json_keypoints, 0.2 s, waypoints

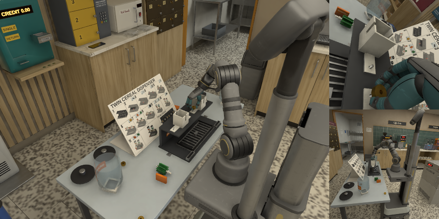R 382 -239 172, -1 1 -100, 58 81 0, 18, tips 13 24 104, 21 53 105, 6 54 106. Base. Camera -108 693 887, 49 -66 -57, -81 -59 -1
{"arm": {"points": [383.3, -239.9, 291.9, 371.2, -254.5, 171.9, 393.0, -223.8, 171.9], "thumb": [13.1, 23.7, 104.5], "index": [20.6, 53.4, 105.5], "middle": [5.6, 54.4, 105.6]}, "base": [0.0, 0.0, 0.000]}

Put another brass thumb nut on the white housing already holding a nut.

{"arm": {"points": [381.1, -236.7, 289.7, 376.4, -248.1, 169.8, 389.5, -229.8, 169.6], "thumb": [13.8, 33.1, 102.2], "index": [19.9, 49.4, 104.3], "middle": [5.3, 49.5, 104.2]}, "base": [0.3, 0.0, 0.000]}
